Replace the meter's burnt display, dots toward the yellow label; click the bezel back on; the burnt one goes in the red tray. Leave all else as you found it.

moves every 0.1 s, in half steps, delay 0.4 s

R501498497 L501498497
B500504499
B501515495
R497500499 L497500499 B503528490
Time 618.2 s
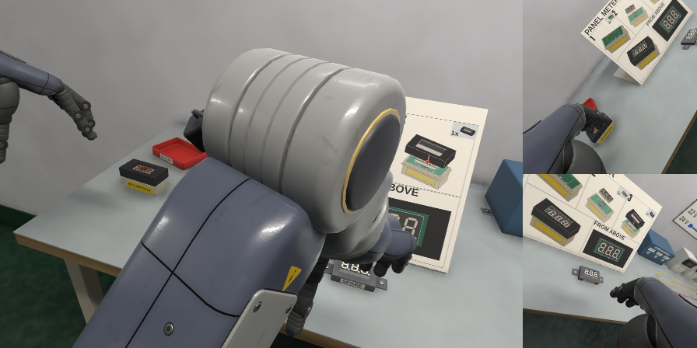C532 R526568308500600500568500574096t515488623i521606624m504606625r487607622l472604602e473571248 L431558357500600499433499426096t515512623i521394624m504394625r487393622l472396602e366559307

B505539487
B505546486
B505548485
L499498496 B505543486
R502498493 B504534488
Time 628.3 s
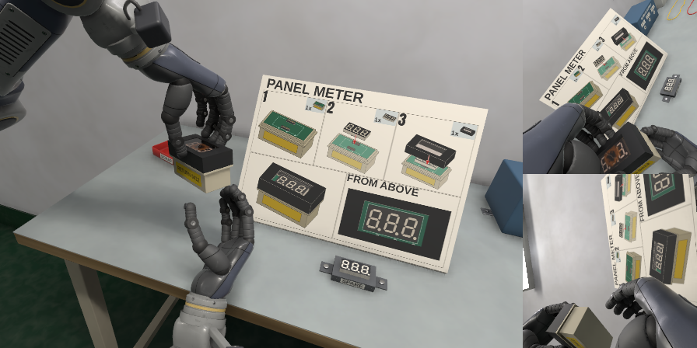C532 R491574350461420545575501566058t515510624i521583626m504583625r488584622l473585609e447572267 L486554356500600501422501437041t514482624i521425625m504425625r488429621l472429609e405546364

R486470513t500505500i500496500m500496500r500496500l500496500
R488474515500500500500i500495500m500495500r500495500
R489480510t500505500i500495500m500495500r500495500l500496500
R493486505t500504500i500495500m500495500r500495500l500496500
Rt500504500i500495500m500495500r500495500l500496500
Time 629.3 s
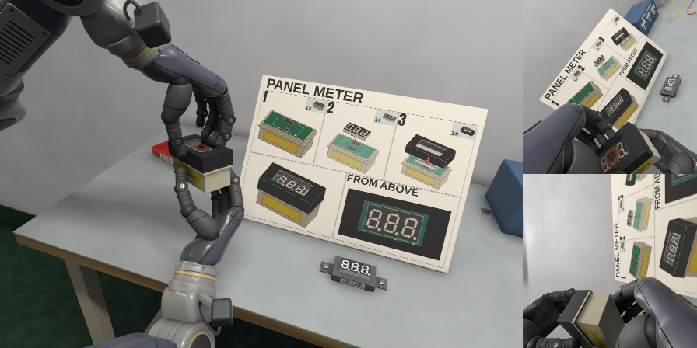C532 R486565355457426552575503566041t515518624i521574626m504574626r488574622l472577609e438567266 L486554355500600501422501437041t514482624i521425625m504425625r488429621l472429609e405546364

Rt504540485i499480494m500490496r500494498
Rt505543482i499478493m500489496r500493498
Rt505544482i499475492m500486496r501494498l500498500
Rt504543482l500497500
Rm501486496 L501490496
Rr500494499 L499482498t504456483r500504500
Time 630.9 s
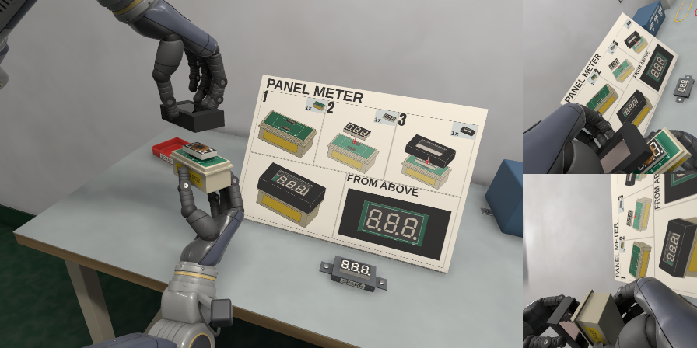C532 R486565355457426552575503566035t516522624i521572625m504572625r487572622l472568609e438566266 L480543368499600503421501438041t515482624i521425625m504425626r488430622l472429609e395537366

R501498496 L472596510505500502500
L478600497505500502500
L483602489504502501500
L488602485504502501500
L492602482504502501500
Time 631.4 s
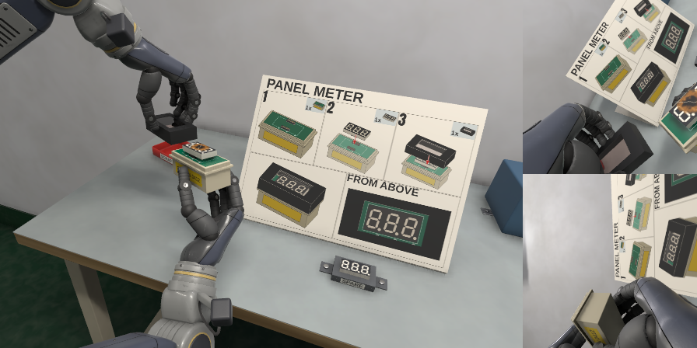C532 R486565355457426552575503566035t516522624i521572625m504572625r487572622l472568609e438566266 L467565383496600508420502440041t515482624i521425625m504425626r488430622l472429609e381554358

L494600483504502501500e480554443
L496584489
L497566492503500501500t503466490i499520495m501512497
Rt502543482 L500544494t501488498i499507499m500504499r500501500
L501526496t500501500i500499500m500499500r500499500l500499500
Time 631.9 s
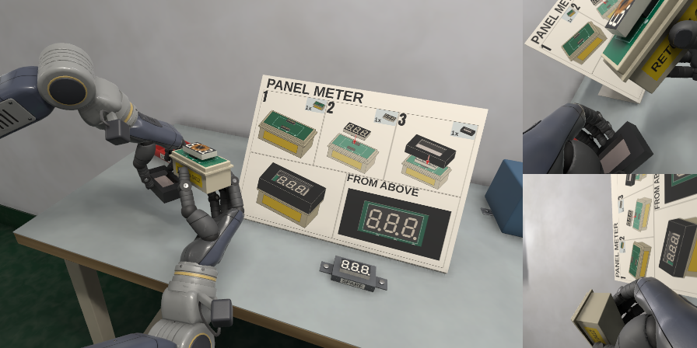C532 R486565355457426552575503566035t516522624i521572625m504572625r487572622l472568609e438566266 L464592380495599512419503441041t515482624i521425625m504425626r488430622l472429609e374573342

L499510498t499502500i500498500m500498500r500497500l500497500
Lt499503500i500497500m500497500r500495500l500496500
L499498498t500503500i500496500m500496500r500494500l500495500
Lt500510500i500490500m500490500r500487500l501489500
Lt500507500i500493500m500494500
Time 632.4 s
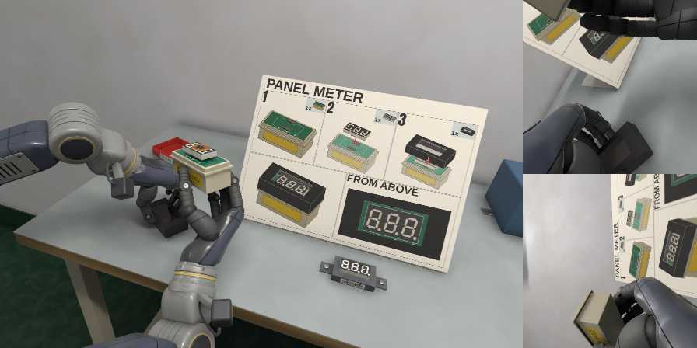C532 R486565355457426552575503566036t515522624i521572625m504572625r487572622l472568609e438566266 L464606379495599513419503441046t515484624i521423626m504423626r488429622l472428609e373578336

Lt500504500i500498500r500493500
L499496498t500499500l500496500
L499484498m500500499l499497500
L499470498t500495500i500503500m500505499r500504500l499505500
L501456497497500499500t500488500i500511500m500512500r500512500l500512500
